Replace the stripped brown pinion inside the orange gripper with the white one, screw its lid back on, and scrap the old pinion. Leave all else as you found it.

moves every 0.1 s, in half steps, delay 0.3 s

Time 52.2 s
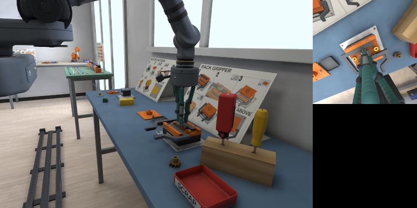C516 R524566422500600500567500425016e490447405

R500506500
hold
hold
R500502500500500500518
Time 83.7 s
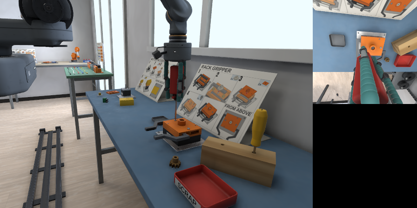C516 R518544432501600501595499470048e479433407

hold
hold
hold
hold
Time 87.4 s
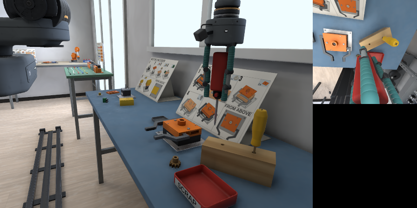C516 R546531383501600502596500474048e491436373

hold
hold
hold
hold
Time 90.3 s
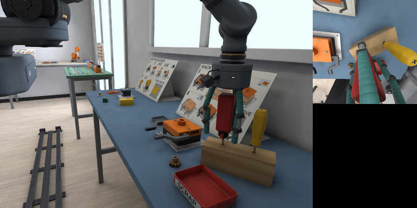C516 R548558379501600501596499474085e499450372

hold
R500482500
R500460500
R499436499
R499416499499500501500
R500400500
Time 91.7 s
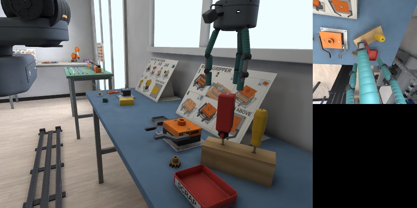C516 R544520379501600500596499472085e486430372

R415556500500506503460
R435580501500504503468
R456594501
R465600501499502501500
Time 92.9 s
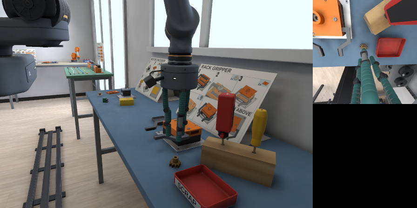C516 R514563379500600500594500466032e490435375

hold
hold
hold
R501516501
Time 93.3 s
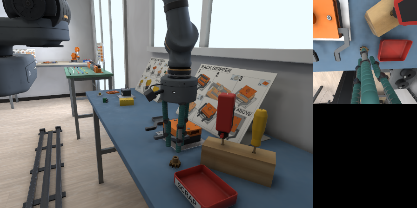C516 R514568379500600500594500465032e493439376

R501534501501500501500
R500542500
R500540500500500500500
R500532500
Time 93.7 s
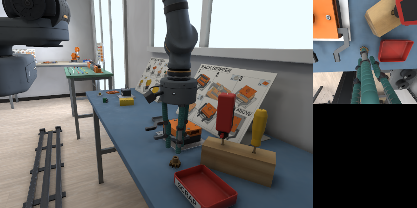C516 R514571379500600500594500465032e495442376

R500524500
R500512500
hold
hold
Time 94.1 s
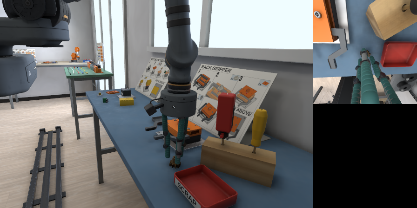C516 R514579379500600500594500465032e498448376

R500500500500500500476
hold
hold
hold
hold
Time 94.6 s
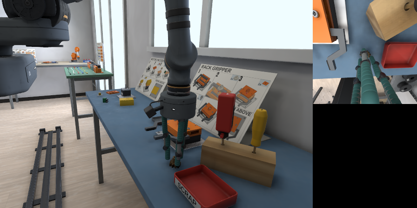C516 R514579379500600500594500465029e498448376

hold
hold
hold
hold
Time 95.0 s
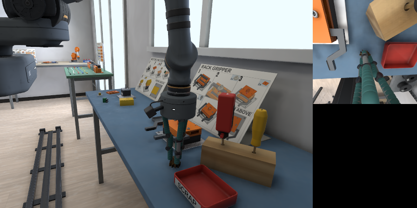C516 R514579379500600500594500465016e498448376

hold
R500482500
R501460499
R505436488
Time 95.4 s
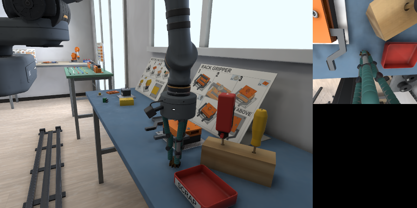C516 R514579379500600500594500465016e498448376

R513420474
R522420450
R533434433
R542466417
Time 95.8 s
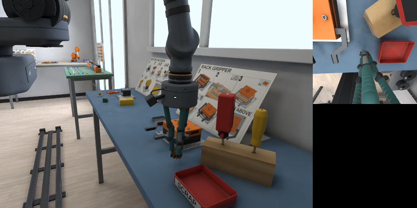C516 R515566377500600500594500466016e492438373

R545500409
R543530415
R538544427
R524544452
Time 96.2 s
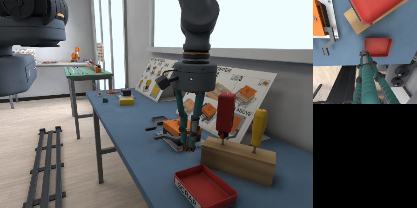C516 R523558360499600501594501466016e491435360

R510536477
R502520494
hold
R500500500
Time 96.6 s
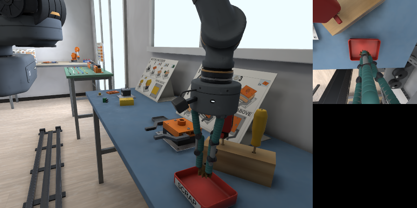C516 R528567349499600501594501466016e496444352

hold
R501502499
R500512500
R500524500
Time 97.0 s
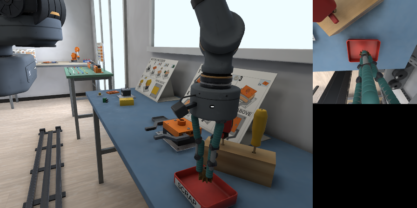C516 R529568349500600500594500465016e496445352

R501534501499500499500
R500534500
R500526500
R500518500
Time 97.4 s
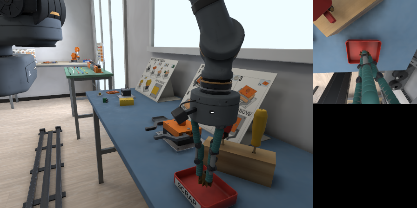C516 R529572349500600500594500465016e498448352

R500514500
R500512500
R500508500
hold
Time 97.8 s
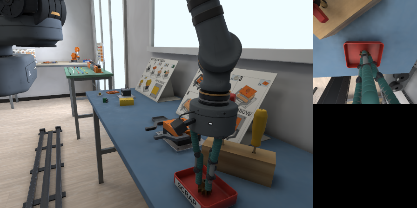C516 R529577348500600500594500465016e500452352

hold
R500500500500500500520
hold
hold
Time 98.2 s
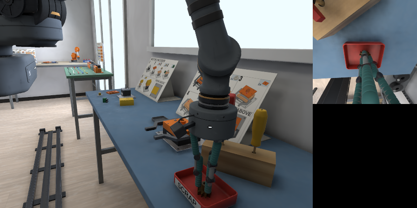C516 R529578348500600500594500465016e500453351

hold
hold
hold
R500496500
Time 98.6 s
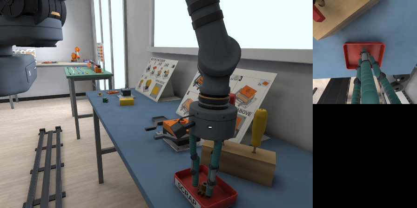C516 R529578349500600500594500465036e500453351

R500480500
R500460500
R497434500
R493414496500500500534
R480404490
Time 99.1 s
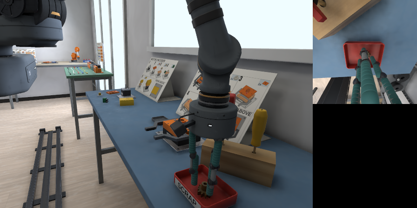C516 R529575348500600500594500465036e498449352

R464404484
R453414477
R447426475
R456446480
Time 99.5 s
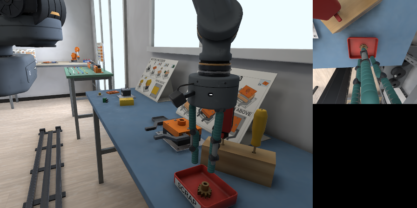C516 R526556347501600500594499465036e488433351

R472466486
R487484494
R497496497500500503500
hold
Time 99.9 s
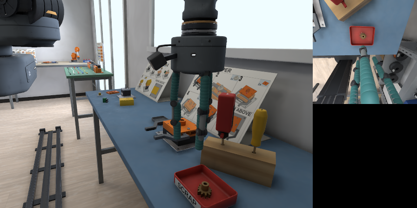C516 R516542343502600500594498466061e477423349

hold
hold
hold
hold
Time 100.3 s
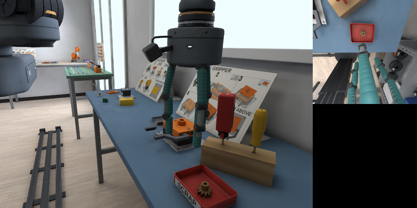C516 R515541342500600500594500465070e476423349

hold
hold
hold
hold
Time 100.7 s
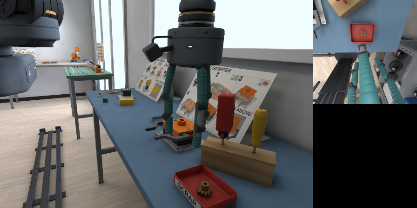C516 R515541342500600500594500465070e476423349

hold
hold
hold
hold
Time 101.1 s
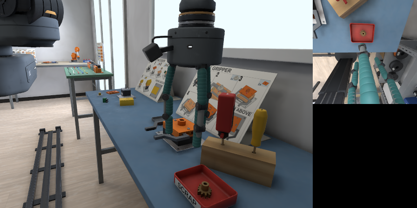C516 R515541342500600500594500465070e476423349

done
